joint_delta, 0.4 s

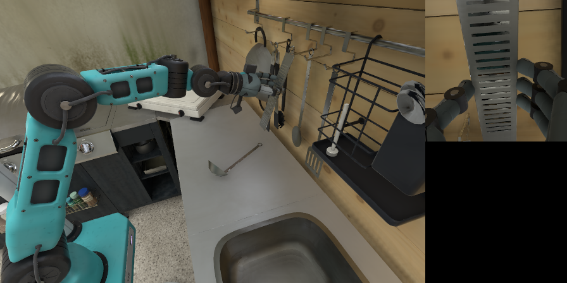R joints -25 31 81 21 -1 -82, 716 210 337, 94 5 -34, -5 100 1, 37, tips 0 -27 121, 19 24 123, 0 25 123, -19 25 123. Camera 435 -296 613, 10 77 -63, 96 -24 -15

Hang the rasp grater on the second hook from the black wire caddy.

R541457551462488488485t500521493i500488497m500489497r500488497
